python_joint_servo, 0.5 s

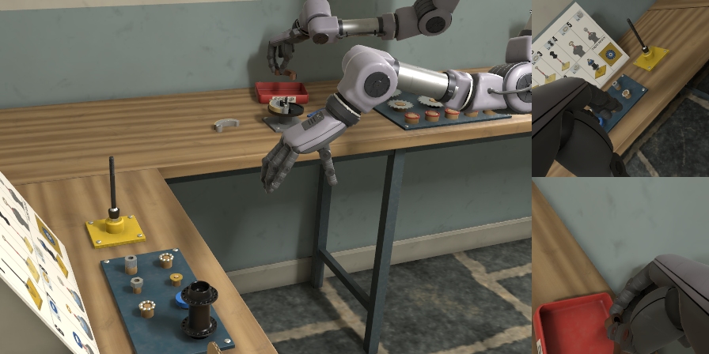R joints 5 23 79 -10 -58 56, 485 -525 870, 4 -5 -100, 65 -76 7, 6, tips 14 37 123, 22 60 126, 5 56 125, -12 43 56, -28 40 50. L joints 22 22 83 23 -68 -3, 592 424 959, 0 0 -100, -100 0 0, 96, tips 15 12 123, 26 -105 124, 5 -106 125, -16 -106 122, -40 -102 103. Torso joints 570. Base. Camera 836 1590 1524, -14 -89 -43, -99 13 5
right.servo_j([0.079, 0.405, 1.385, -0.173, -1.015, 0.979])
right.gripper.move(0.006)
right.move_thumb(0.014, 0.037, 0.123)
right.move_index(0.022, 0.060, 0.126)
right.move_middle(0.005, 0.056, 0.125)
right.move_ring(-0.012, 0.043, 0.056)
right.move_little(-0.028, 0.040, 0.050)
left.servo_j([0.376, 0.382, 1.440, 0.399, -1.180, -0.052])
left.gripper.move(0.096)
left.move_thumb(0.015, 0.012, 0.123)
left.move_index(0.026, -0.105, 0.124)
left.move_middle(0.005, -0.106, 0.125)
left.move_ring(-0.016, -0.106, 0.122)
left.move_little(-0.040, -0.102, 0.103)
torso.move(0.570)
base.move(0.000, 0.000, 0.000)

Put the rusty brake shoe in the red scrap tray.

right.servo_j([0.082, 0.406, 1.328, -0.173, -0.949, 0.974])
right.gripper.move(0.000)
right.move_thumb(0.020, 0.068, 0.108)
right.move_index(0.020, 0.039, 0.117)
right.move_middle(0.005, 0.040, 0.116)
right.move_little(-0.028, 0.041, 0.050)
left.servo_j([0.376, 0.381, 1.440, 0.398, -1.180, -0.052])
